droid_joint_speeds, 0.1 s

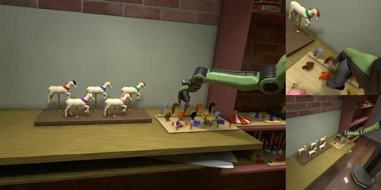R joints 19 36 68 -67 56, 528 -541 95, 2 -6 -100, 47 -88 6, 37, tips 15 11 125, 15 83 125, 6 44 74, -10 40 66. Torso joints 811. Base. Camera 521 551 412, 20 -95 -25, -97 -23 7

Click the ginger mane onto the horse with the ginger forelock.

[0.03, -0.01, -0.04, -0.02, 0.02, 0.61, 0.000, 0.000, 0.000, 0.000, 0.000, 0.000, 0.000, 0.000, 0.000, 0.000, 0.000, 0.000, 0.000, 0.000, 0.000, 0.00]
